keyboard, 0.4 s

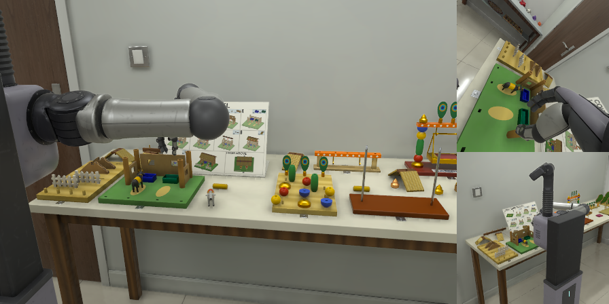R -195 352 1094, -1 100 0, -73 0 68, 35, tips 13 15 105, 20 63 105, 6 63 106, -8 34 55. Base. Camera 1296, -1 32 95, 100 3 0

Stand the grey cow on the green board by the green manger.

> d43 f17 s16 q16
